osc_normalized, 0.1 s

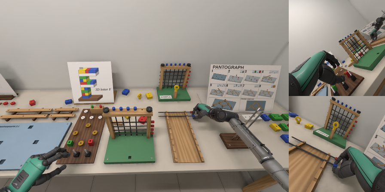R 621 -304 781, 21 26 -94, 98 1 22, 1, tips 15 35 124, 16 57 125, 7 44 69, -10 40 61, -21 39 55. L 320 305 873, 67 -34 -66, -58 31 -75, 36, tips 19 -16 126, 21 -67 126, 4 -67 125, -9 -33 68, -20 -33 62. Base. Head 0 35. Camera 123 0 1354, 77 0 -64, 0 -100 0

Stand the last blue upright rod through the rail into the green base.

[0.000, 0.000, 0.000, 0.000, 0.000, 0.000, 1.00, 0.000, 0.000, 0.000, 0.000, 0.000, 0.000, 0.000, 0.000, -0.007, 0.000, 0.000, -0.007, 0.000, 0.004, -0.006, 0.000, 0.000, 0.000, 0.000, 0.000, 0.000, 0.25, 0.000, 0.000, 0.000, 0.000, 0.000, 0.000, 0.000, 0.000, 0.000, 0.000, 0.000, 0.000, 0.000, 0.000, 0.000, 0.000, 0.000, 0.000, 0.000, 0.000]
